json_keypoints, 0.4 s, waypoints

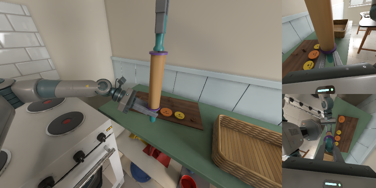R 484 -42 432, 1 0 -100, 95 -32 1, 28. L 485 -49 105, -12 -90 -42, -99 13 0, 25. Base. Head 2 31. Camera 145 4 411, 85 3 -52, 4 -100 0
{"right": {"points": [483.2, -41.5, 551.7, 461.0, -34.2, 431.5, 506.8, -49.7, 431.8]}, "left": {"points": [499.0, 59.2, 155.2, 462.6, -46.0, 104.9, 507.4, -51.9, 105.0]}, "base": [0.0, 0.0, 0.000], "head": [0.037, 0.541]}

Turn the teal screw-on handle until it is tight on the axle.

{"right": {"points": [482.8, -41.5, 549.5, 453.3, -32.0, 429.4, 513.3, -52.5, 429.7]}, "left": {"points": [499.2, 59.4, 157.6, 475.4, -47.6, 107.8, 495.2, -50.2, 107.9]}, "base": [0.2, -0.1, 0.000]}
